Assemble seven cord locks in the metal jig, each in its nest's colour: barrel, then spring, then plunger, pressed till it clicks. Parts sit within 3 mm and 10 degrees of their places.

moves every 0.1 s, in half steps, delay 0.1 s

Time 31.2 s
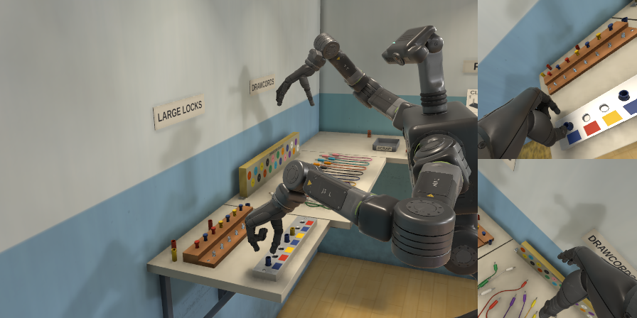C516 R546564649500600500404500528096t515488623i521606624m504606625r487607622l472604602e621562680 L506628501502600500593499463014t515474624i515433626m507458570r490459563l478461557e571584424

L422494536517472501500m500500502r500500502
L413498539518468502500m500500502l500500501
L413500542518466502500r500501501
L412498540518466502500m500499502r500501501
L412498540518466502500
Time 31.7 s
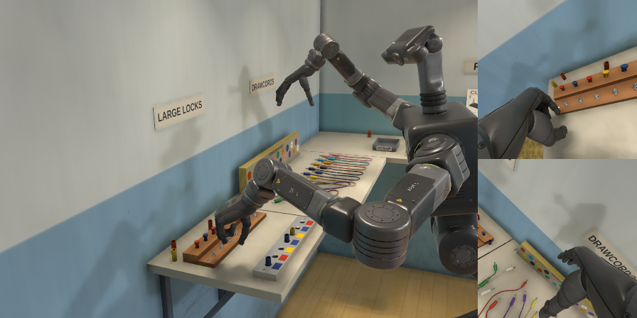C516 R546564649500600500404500528096t515488623i521606624m504606625r487607622l472604602e621562680 L486627511500599516599502488014t515474624i515432626m506458573r490459566l479461559e557590434

L412498540520466504500
L412498540520466504500e451516565
L412498540518466502500
L415498540518468502500
L416502539518468502500
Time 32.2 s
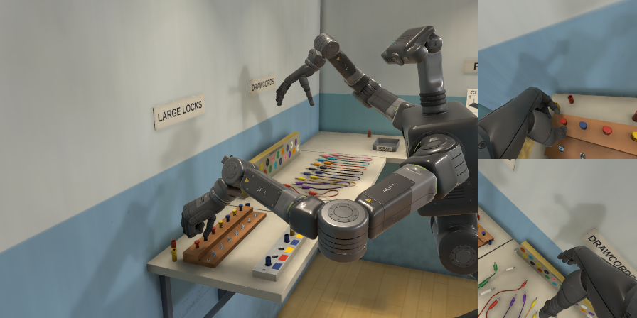C516 R546564649500600500404500528096t515488623i521606624m504606625r487607622l472604602e621561680 L463627522493595531598502518014t515474624i515432626m507457574r490460566l479461559e544595451

L424506535517470504500
L441514527514476503500
L462520518508484503500
L483520508504492502500
L496514501
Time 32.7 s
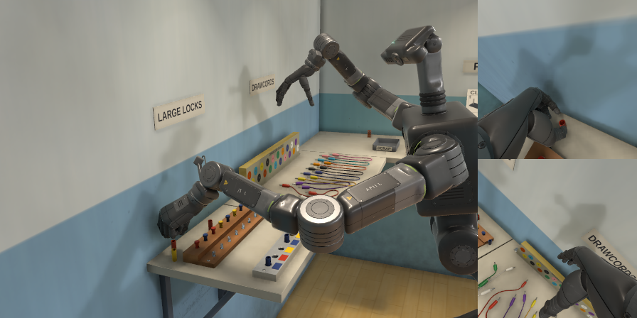C516 R546564649500600500404500528096t515488623i521606624m504606625r487607622l472604602e621562680 L447630530485591539593500537014t515474624i515432626m507457574r490460566l479461559e536599467

hold
hold
L501498499
hold
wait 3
L503508500
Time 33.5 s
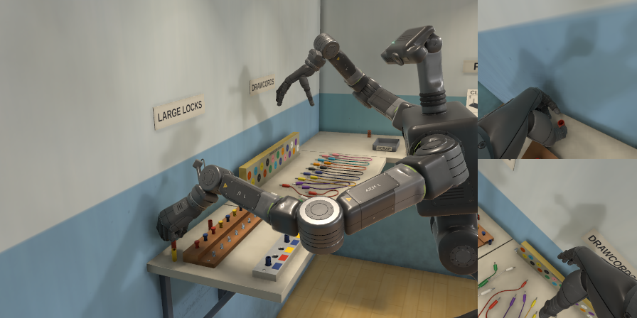C516 R546564649500600500404500528096t515488623i521606624m504606625r487607622l472604602e621562680 L447632530484591539593500537014t515474624i515432626m507457574r490460566l479461559e536600467

L503516500500502500500
L501522499e501502499
L501518499500502500500
hold
hold
